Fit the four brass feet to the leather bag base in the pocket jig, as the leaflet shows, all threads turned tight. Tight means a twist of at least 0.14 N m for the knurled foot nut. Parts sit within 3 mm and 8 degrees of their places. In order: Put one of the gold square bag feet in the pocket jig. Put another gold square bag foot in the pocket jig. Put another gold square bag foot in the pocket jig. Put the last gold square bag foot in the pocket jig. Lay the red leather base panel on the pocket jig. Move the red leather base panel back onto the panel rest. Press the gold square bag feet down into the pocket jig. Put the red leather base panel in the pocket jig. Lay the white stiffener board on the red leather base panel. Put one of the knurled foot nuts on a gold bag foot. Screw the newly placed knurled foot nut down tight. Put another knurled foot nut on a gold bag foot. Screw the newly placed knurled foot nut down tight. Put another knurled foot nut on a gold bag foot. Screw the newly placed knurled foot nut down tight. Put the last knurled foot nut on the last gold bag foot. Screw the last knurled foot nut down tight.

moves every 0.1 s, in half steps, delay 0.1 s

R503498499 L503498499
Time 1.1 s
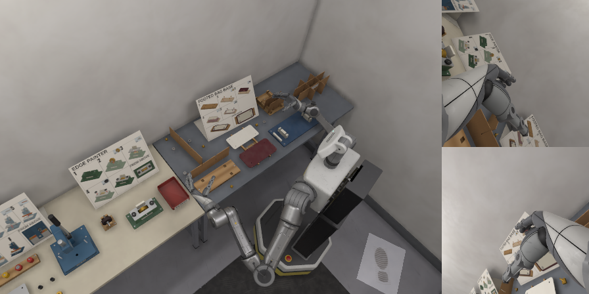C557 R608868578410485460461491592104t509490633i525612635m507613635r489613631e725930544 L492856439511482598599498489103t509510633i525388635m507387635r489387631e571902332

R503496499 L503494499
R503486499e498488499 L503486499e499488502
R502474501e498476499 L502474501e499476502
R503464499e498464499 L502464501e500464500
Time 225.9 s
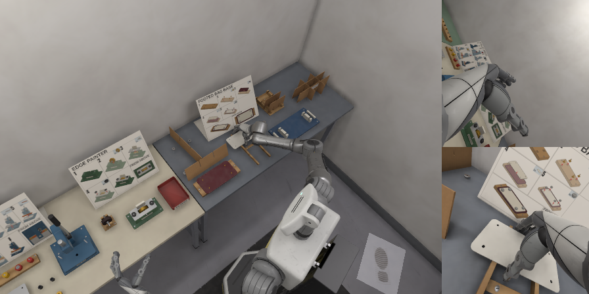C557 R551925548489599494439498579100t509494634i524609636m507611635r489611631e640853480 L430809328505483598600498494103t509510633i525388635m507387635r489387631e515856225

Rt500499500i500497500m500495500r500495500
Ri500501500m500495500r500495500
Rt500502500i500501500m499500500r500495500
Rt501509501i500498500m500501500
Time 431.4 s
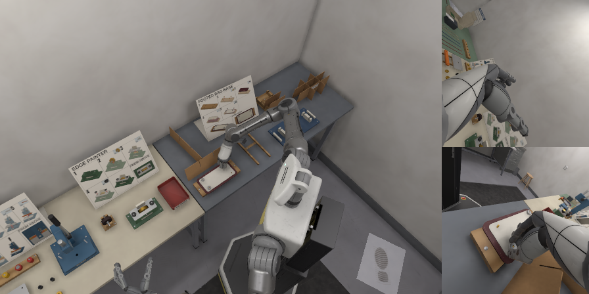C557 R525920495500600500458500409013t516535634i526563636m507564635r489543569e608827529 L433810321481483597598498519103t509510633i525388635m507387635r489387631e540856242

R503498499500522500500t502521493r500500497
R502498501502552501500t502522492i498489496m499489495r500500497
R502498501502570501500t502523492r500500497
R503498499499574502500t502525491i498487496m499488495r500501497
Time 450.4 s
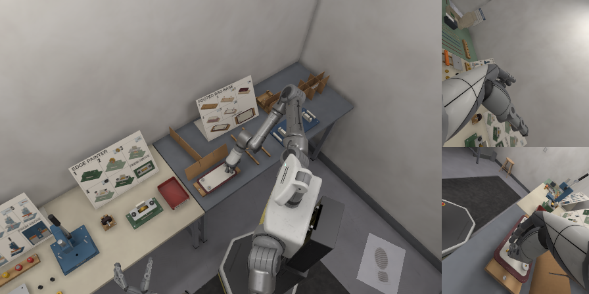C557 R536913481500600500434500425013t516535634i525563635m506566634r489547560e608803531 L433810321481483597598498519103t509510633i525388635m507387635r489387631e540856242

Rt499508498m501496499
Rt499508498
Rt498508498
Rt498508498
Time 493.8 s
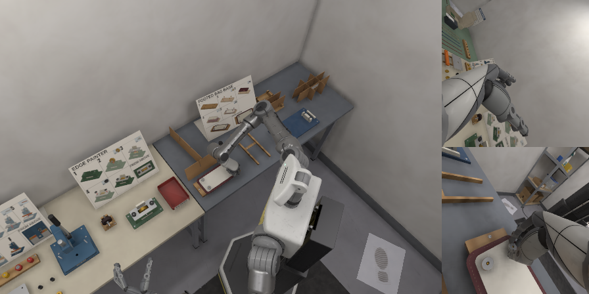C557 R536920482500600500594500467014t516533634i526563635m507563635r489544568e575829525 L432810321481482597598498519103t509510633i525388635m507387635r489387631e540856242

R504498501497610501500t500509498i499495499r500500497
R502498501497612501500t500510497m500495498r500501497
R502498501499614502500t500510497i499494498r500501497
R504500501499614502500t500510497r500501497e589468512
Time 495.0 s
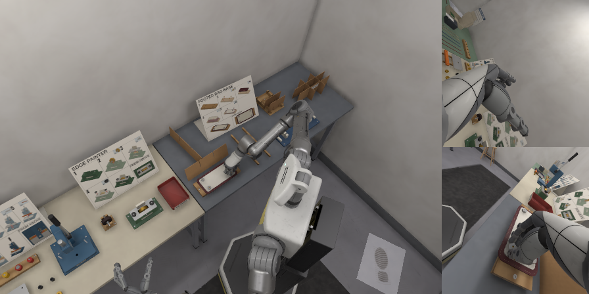C557 R535920481501600500415501447013t516534634i526562635m507563635r489546560e625827526 L433809321481483597598498519103t509510633i525388635m507387635r489387631e540855242

R503500499501608503500t500510497
R504498499503614503500t500510497i499496499
R504498499503614503500t500510497
R503500499504614501500t500509497
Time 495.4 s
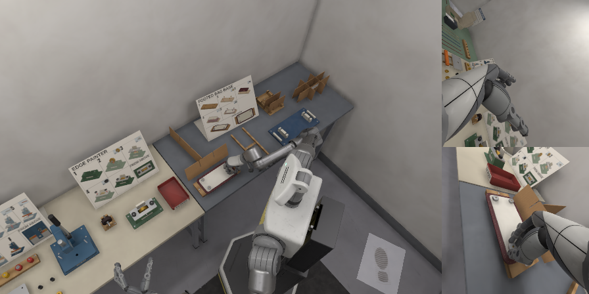C557 R536920482500600499402500522013t516534634i526563636m507564636r489546560e644858505 L433809321481483597598498519103t509510633i525388635m507387635r489387631e540855242

R503500499503614499500t500509498i498494498e455642357
R503498499503614499500t500508498
R501498498503606499500t500508498m499493497
R503500497503568499500t500509498m499494497
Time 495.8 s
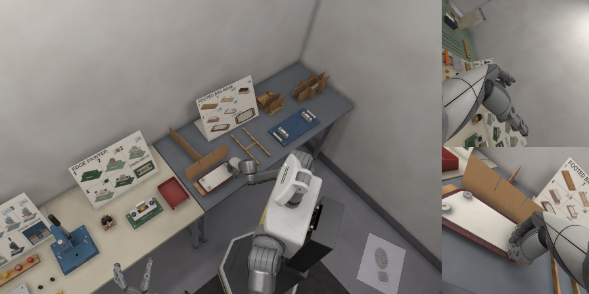C557 R536920482499600499441500581013t516534634i526563636m507564636r489546560e637888475 L432810321481483597598498519103t509510633i525388635m507387635r489387631e540856243

R503500497503526499500t500509498
Rt500508498
Rt499508498m500493497
R503498499501500498500t500506498i499495498m500495498
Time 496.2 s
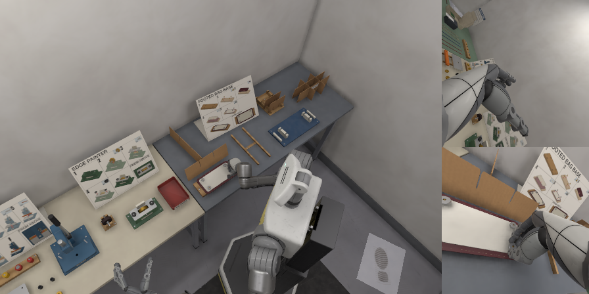C557 R536920482499600500468500595013t516535634i526563636m506564635r489546560e629895464 L433810321481483597598498519103t509510633i525388635m507387635r489387631e540856243

R503498499501504498500t500502499i500498499m500498499
R502498501500498500500t500499500i500501500m500501500e499498508
R502498501500460500500e536468553
R502498501500418500500t500499500m500501500
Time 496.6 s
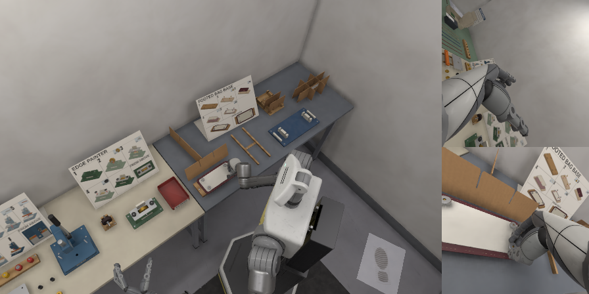C557 R535920481500600500465500594015t516534634i526564636m506565636r489546560e628895465 L432810321481482597598498519103t509510633i525388635m507387635r489387631e540856243

R504498501500396500500t500499500i500501500e579398625
R504498501499390502500t500497500i500503500m500503500
R503498499497388501500t499495500i499507500m500505500r500499503
R503498499496388501500t499497500i499507499r500499506
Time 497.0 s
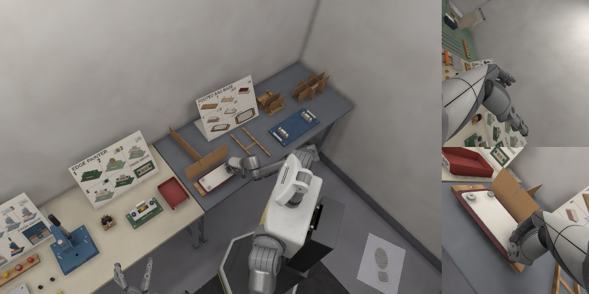C557 R536920482501600502410500544020t515531634i526567636m506568636r489546560e642877488 L433809321481482597598498519103t509510633i525388635m507387635r489387631e540855243

R503496499496390501500t500499500i500504499r500499507
R503498499495394502500t500502500i500500499r500499506
R503498503495404502500i500499500r500499505
R502496505496416501500m500501500r500499504
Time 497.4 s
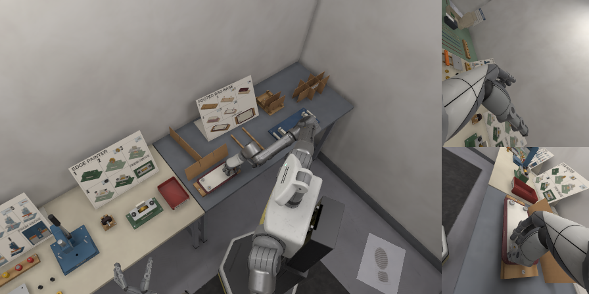C557 R536921481501600501406501467025t515530634i526572635m506570635r489545568e638845515 L433810321481483597598498519103t509510633i525388635m507387635r489387631e540856243

R502496505498422499500
R502498505498422499500r500499501
R502498505498420499500
R502498501498436499500
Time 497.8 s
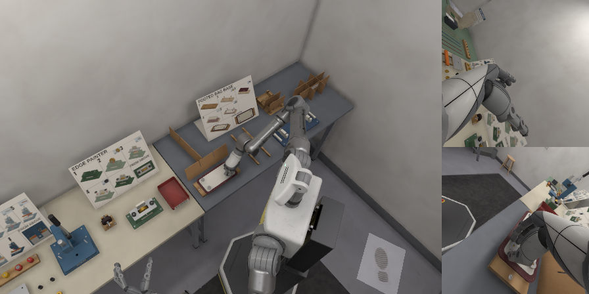C557 R536921482500600501434501425025t515530634i525571635m506571635r489544571e618821528 L433810321481483597598498519103t509510633i525388635m507387635r489387631e540856243

R501496496496466499500
hold
hold
hold
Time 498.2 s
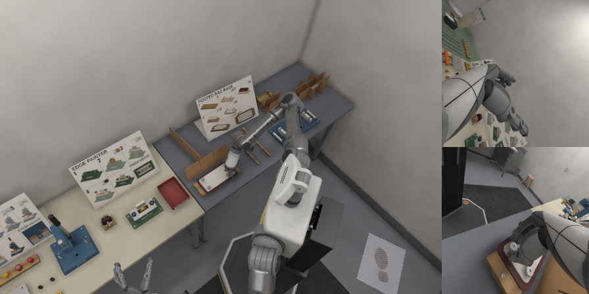C557 R536920482499600500458500409025t515530634i525571635m506571635r489543571e610817530 L433809321481483597598498519103t509510633i525388635m507387635r489387631e540855243

hold
hold
R499500497
hold
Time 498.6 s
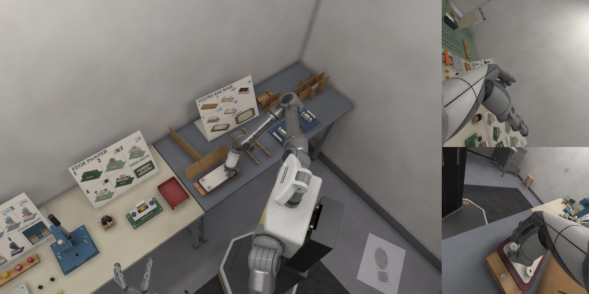C557 R536920482500600500458500409025t515530634i525571635m506571635r489543571e609818530 L433810321481483597598498519103t509510633i525388635m507387635r489387631e540855243

hold
R502498501
hold
Rt500501500m500498500
Rt501504500i500496500m500495500
Rm500495500
Rt501504500i500496500m500495500
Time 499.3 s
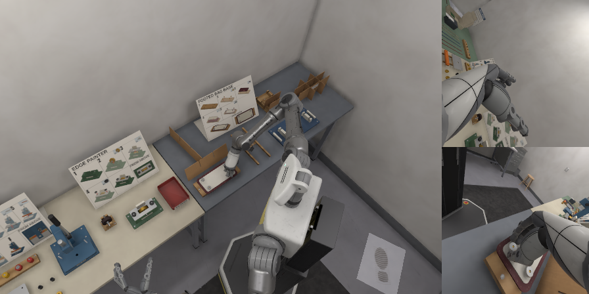C557 R535920481500600500458500409022t515532634i525571635m506569636r489543571e609818530 L433810321481483597598498519103t509510633i525388635m507387635r489387631e540855243

Rt500499500i500496500m500495500
Ri500496500m500495500
Ri500496500m500499499
Rt500501500i500500499m500498499
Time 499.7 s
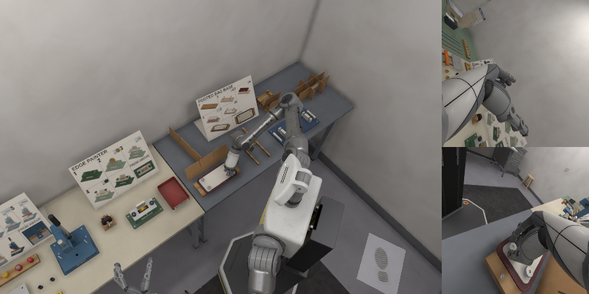C557 R535920481500600500458500409016t515532634i526565635m506564636r489543571e609818530 L433810321481483597598498519103t509510633i525388635m507387635r489387631e540855243

Rt501512497i499496498m500494497r500500499
Rt502520494i499492497m500490496r500500497
R502500501500504500500t501517495i499493498m500491496
R502500501502530501500t501518494i498492497m499490495r500500497
R502500501502560501500t501518494r500500497
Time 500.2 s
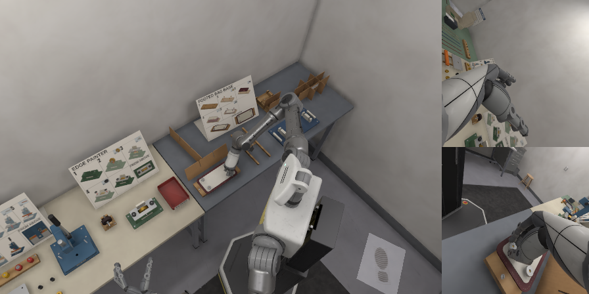C557 R535921482500600500454500411013t516535634i526564635m507563635r489543568e609818530 L433810321481483597598498519103t509510633i525388635m507387635r489387631e540855243

R503498499500572500500t501519493i498491497m499490495r500500497
R503498497499574502500t501521493i498489497m500489495r500500497
R501498496499576504500t502524491i498488496m500488494r500501497
R501498496501576504500t502525490m500487494r500501497
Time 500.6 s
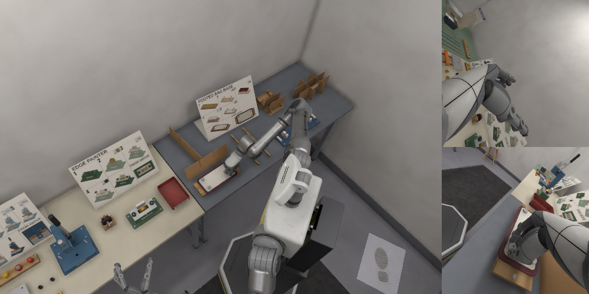C557 R535920482501600500417501445012t516535634i525564635m506562635r489543565e623824527 L433809321481483597598498519103t509510633i525388635m507387635r489387631e540855242

R501498496501578503500t502526490r500501497
R501498498501578503500t502526490r500501498
R501498498501578503500t502526490
R501498498501576503500t502526490r500502499
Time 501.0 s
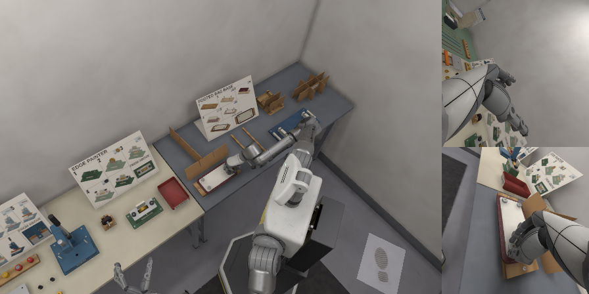C557 R535920482500600499400500498012t516535634i525563635m506562635r489545561e639846514 L433809321481483597598498519103t509510633i525388635m507387635r489387631e540855242

R501498498502576501500t502525490
R501498498502576501500t501525490
R501498498502576501500t501525490
R501498498503578499500t501525490
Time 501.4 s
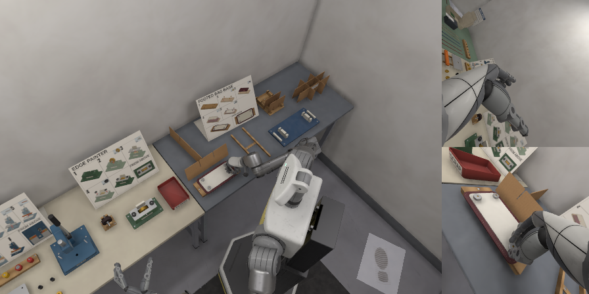C557 R535920482499600499413500550012t516535634i525564635m506562635r489547560e644869496 L433810321481483597598498519103t509510633i525388635m507387635r489387631e540855243

R501500498503578499500t501525490
R501500498501572498500t501525490e443578414
R501498498501546498500t501526490
Rt501526490
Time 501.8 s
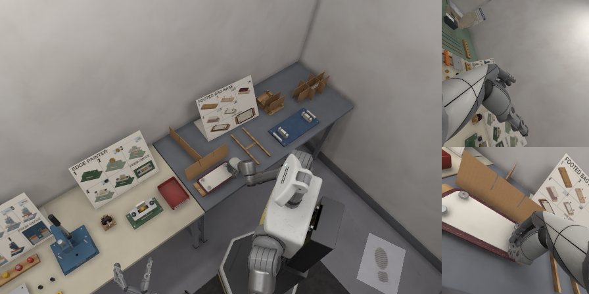C557 R535920482500600499450500586012t516535634i525564635m507563635r489547560e635888477 L432810321481483597598498519103t509510633i525388635m507387635r489387631e540856243

Rt501525490
Rt501525490
Rt500519493i498491497m499489495
Rt500507498i499497499m500496498
Rt500499500i500501500m500501500
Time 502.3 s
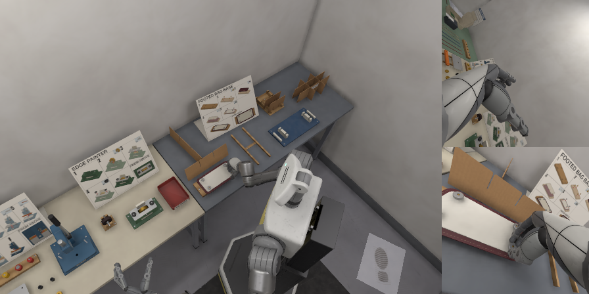C557 R536920482500600500452500588013t516535634i525564635m506563635r489547560e632890475 L433810321481483597598498519103t509510633i525388635m507387635r489387631e540856243

R501500498
hold
Rt500499500i500501500m500500499
Rt500497500i500503500m500502500
Rt499495500i500506500m500507500r500499503
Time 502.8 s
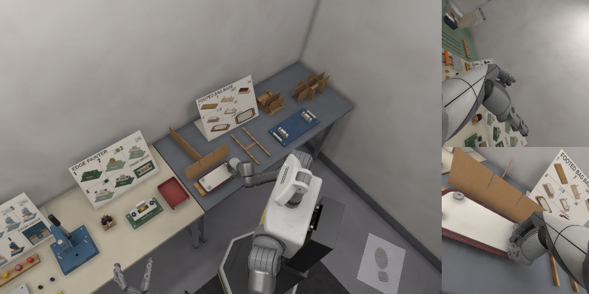C557 R535920481500600500452500588017t516533634i526566635m506565636r489547560e632890474 L433810321481482597598498519103t509510633i525388635m507387635r489387631e540856243

Rt499496500i500505500m500508499r500499506
Rt500499500i500502500m500505499r500499506
Rm500501500r500499506
Rr500498505
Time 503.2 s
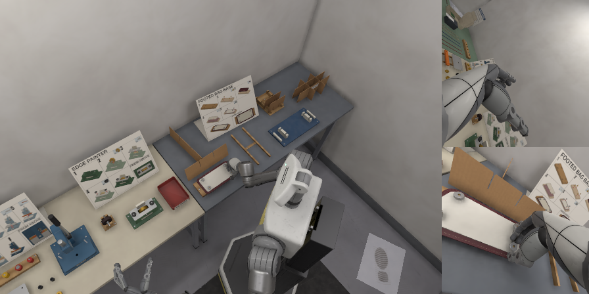C557 R535920481500600500452500588028t515529634i526572635m506573635r489545566e632890474 L432810321481482597598498519103t509510633i525388635m507387635r489387631e540856243

Rm500499500
Rr500499502
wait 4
R503500503
hold
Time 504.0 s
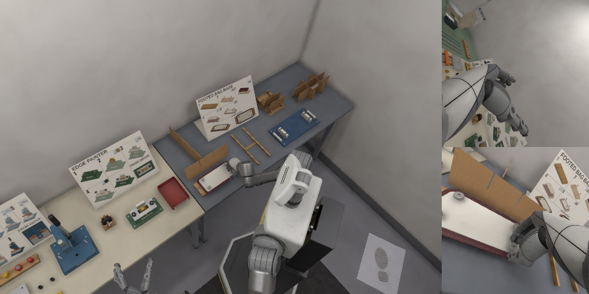C557 R535920481500600500452500588026t515529634i526571635m506572635r489543571e632890474 L433810321481482597598498519103t509510633i525388635m507387635r489387631e540856243

hold
hold
R502492501499496502500
R502486501499490502500
R500482500500482500500
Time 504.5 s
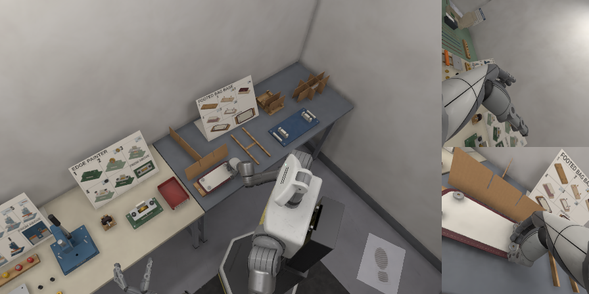C557 R535920482500600500452500587026t515529634i526571635m506572635r489543571e633889475 L432810321481482597598498519103t509510633i525388635m507387635r489387631e540856243

R497480497500474500500
R489482490500468500500
R479488480500466500500e493480538
R473494476499464502500e485482537
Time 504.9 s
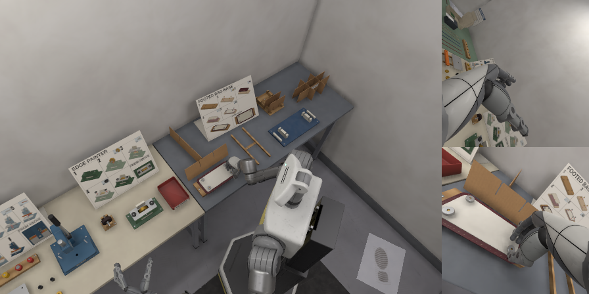C557 R534916481500600500437500578026t515529634i526571635m506572635r489543571e634886480 L433810321481482597598498519103t509510633i525388635m507387635r489387631e540856243

R469498474499464502500e482484534
R469498472499464502500
R469498472498464499500
R468500472498464499500
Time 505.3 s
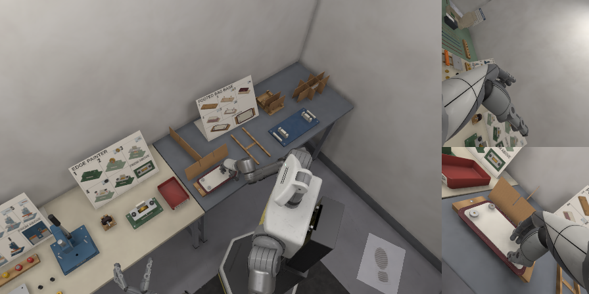C557 R527915475500600501419499558026t515529634i526571635m506572635r489543571e630883488 L432810321481482597598498519103t509510633i525388635m507387635r489387631e540856243

R468500472497462501500
R468500472499462502500
R468498472499464502500
R468498472497464501500
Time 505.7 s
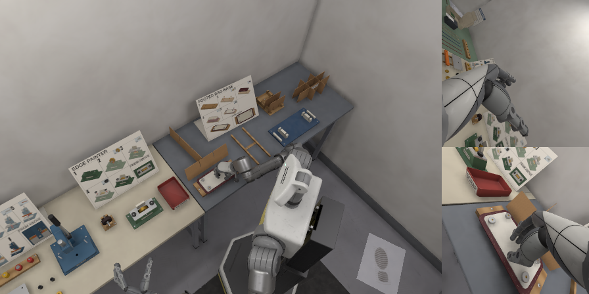C557 R520916470500600501407500537026t515529634i526571635m506572635r489543571e624880494 L432810321481482597598498519103t509510633i525388635m507387635r489387631e540856243

R468498470498464499500
R468498472500464500500
R468500472497462501500
R468500472497462501500
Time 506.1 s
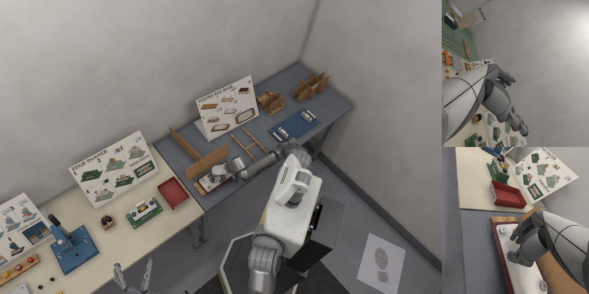C557 R512915463500600501400500508026t515529634i526571635m506572635r489543571e616877500 L433810321481482597598498519103t509510633i525388635m507387635r489387631e540856243

R469498472498464499500
R473500476498466499500
R478504479497470501500e460476522
R486508486499474502500
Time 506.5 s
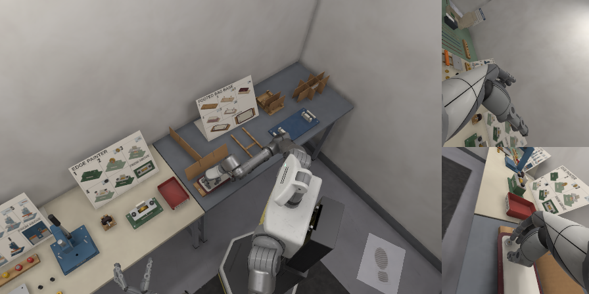C557 R506916458500600501401501484026t515529634i526571635m506572635r489543571e606872505 L433810321481482597598498519103t509510633i525388635m507387635r489387631e540856243

R493512491499476502500
R497514497498480499500
R500514500498484499500
R502510501497488501500
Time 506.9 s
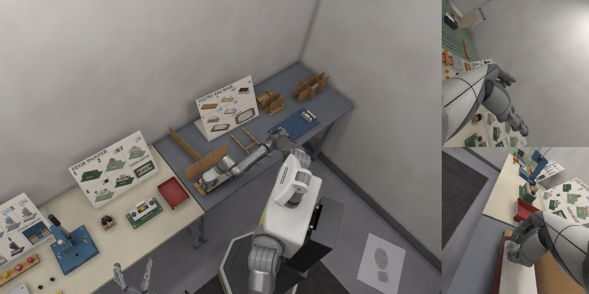C557 R502918455500600501406500466026t515529634i526571635m506572635r489543571e601868509 L433810321481482597598498519103t509510633i525388635m507387635r489387631e540856243

R502508501499492502500
R502504501500496500500
hold
hold
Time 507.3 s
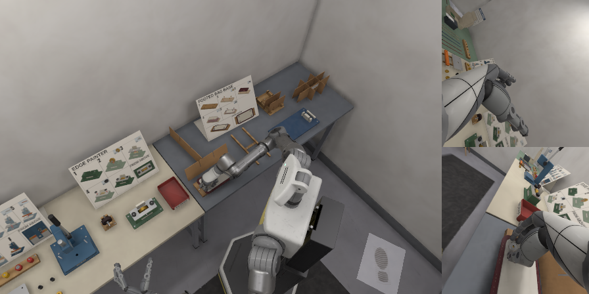C557 R502920455500600500409500458026t515529634i526571635m506572635r489543571e601867510 L433810321481482597598498519103t509510633i525388635m507387635r489387631e540856243

Ri500499500m500499500
Rt501504500i500496500m500496500
hold
Ri500496500m500496500
Rt500503500i500496500m500496500
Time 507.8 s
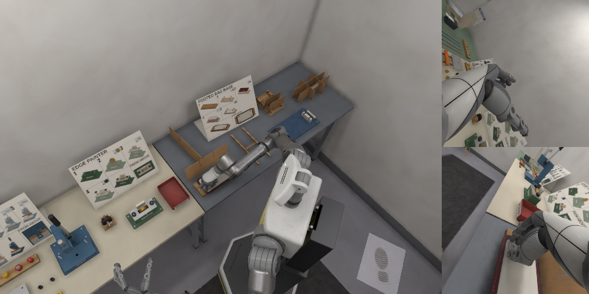C557 R502920455500600500409500458020t516532634i526568635m506568635r489543571e601867510 L433810321481482597598498519103t509510633i525388635m507387635r489387631e540856243

Rt500498500i500496500m500496500
Ri500495500m500496500
Ri500501500m500495500
Rt500506499i499497499m500498499
Rt501517496i498492497m500494497r500501498
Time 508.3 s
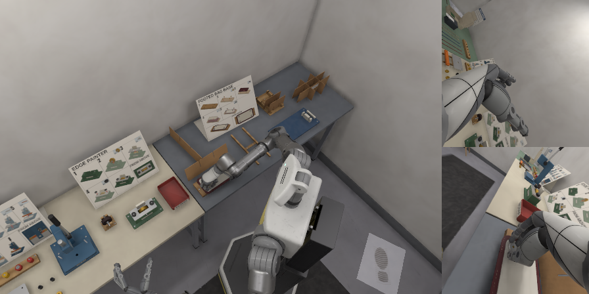C557 R502920455500600500409500458017t515531634i526564636m506564636r489543571e601867510 L432810321481482597598498519103t509510633i525388635m507387635r489387631e540856243

Rt503526491i498487495m500490494r500500497
Rt501519494i498490497m500492496r500500497
R502498501500504500500t501518494i498490496m499491496r500500497
R503498499500530500500t501520493i498489496m499490495r500500497
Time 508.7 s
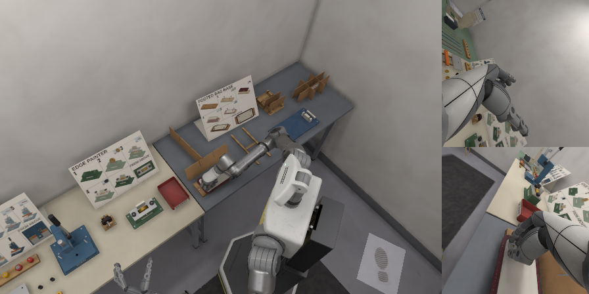C557 R502920455500600500409500459013t516535633i526564635m507564635r489544568e601867510 L433810321481483597598498519103t509510633i525388635m507387635r489387631e540856243

R503500499500560500500t502523491i498487495m499489494r500500497
R503500499499574502500t502525491r500500497
R502500501502578501500t502525490m500488494r500501497
R501500503502578501500t502523491m500486494r500501497
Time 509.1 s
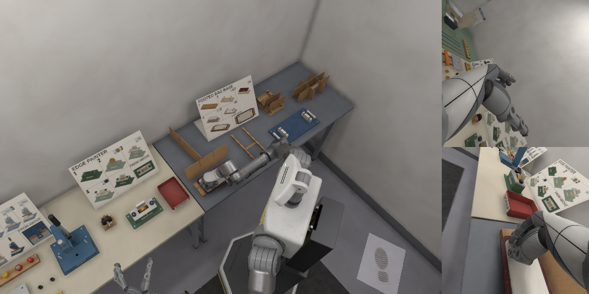C557 R502920455500600499400500499011t516536633i526562635m506565635r489544564e605879499 L433809321481482597598498519103t509510633i525388635m507387635r489387631e540856242

R501500503502578501500t501522492i497490496m499485493
R504506501503578499500t501516494m499489495r500501498e478560399
R504508501503578499500t501517493
R503508503501580498500t501517493r500501499
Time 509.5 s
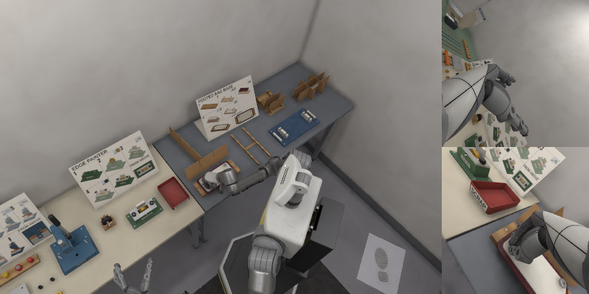C557 R502919455499600500415500553002t517542631i525558633m506564635r489545561e602893479 L433810321481482597598498519103t509510633i525388635m507387635r489387631e540856243

R504508501501574498500t501517493r499501499
R504508501501548498500t501517493e473516444
Rt501517493
Rt501517493
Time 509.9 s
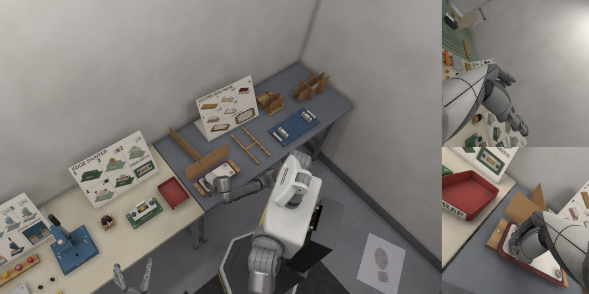C557 R502919455500600499443500582003t517542632i525558633m507565635r489546560e595900461 L432810320481482597598498519103t509510633i525388635m507387635r489387631e540856243

Rt501517493
R502500501500500500500t501517493
Rt501517493
Rt501517493
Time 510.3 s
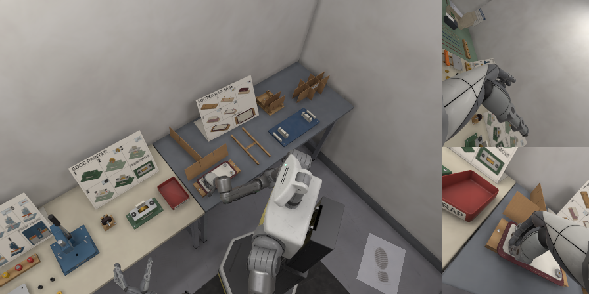C557 R502919455500600499443500582003t517542632i525558633m507565635r488546560e594900461 L433810321481482597598498519103t509510633i525388635m507387635r489387631e540856243

Rt501517493
R502498501500500500500t501517493
Rt501517493
Rt501517493
Rt501517493
Rt501516494
Rt500513495i498495498m500490495r501500501
Rt499502499i500503500m500497498r501498505
Rt498491502i501511502m500504500r500500507
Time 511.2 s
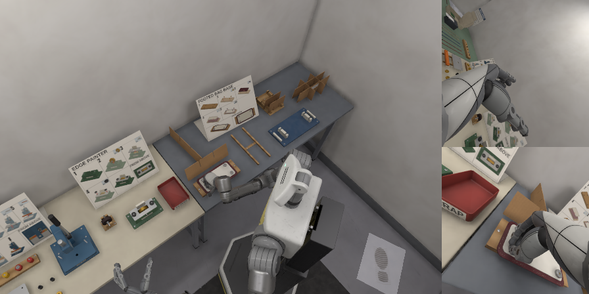C557 R501919455500600499443500582003t517542632i525558634m506565635r489546560e594899462 L433810321481482597598498519103t509510633i525388635m507387635r489387631e540856243

Rt498487502i501513502m500507500r500498509
Rt497486503i500511502m500508501r500498507
Rt499493501i500504500m500504500
hold
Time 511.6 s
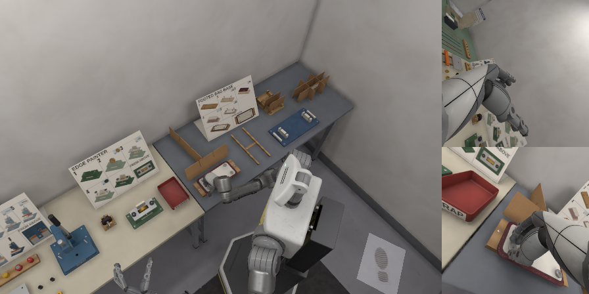C557 R501919455500600499443500582024t515531634i526571636m507571635r489544570e594899461 L432810321481482597598498519103t509510633i525388635m507387635r489387631e540856243

Rt500501500m500499500
hold
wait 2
R505486504502502501500
R505470510501502498500
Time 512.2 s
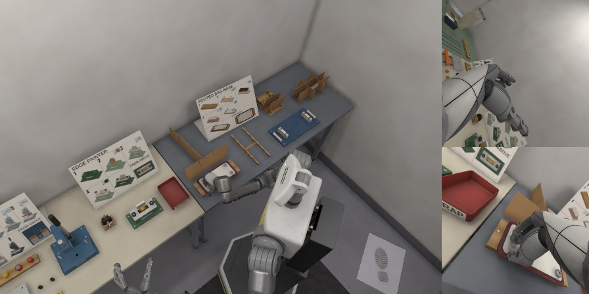C557 R502919455500600499443500582026t515530634i526571635m507572635r489543571e594899461 L432810321481482597598498519103t509510633i525388635m507387635r489387631e540856243

R501450528497500497500
R498434548493496495500
R494426570490494492500e461480546
R492430582489492490500e457474555
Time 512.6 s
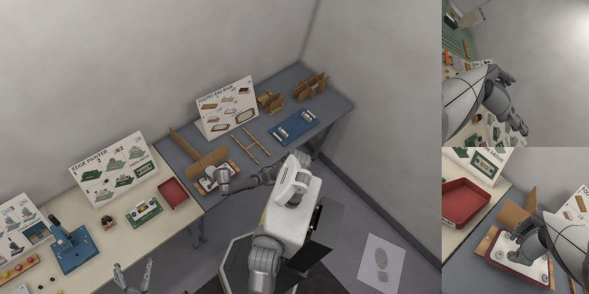C557 R502909460501600497443503582026t515530634i526571635m507572635r489543571e590898464 L432810321481482597598498519103t509510633i525388635m507387635r489387631e540856243

R490438581488492492500e464454591
R492444576490494492500e475422637
R490454581489496490500e482416629
R484466594486498486500e485424598
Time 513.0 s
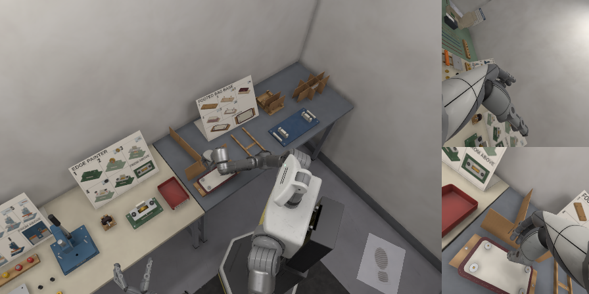C557 R500895479509599489439515578026t515530634i526571635m507571635r489543571e584888484 L432810321481482597598498519103t509510633i525388635m507387635r489387631e540856243

R475480601484498486500e490422590
R471494600483498488500e495410592
R476512587484500490500e502424573
R487532561488502492500e504460535
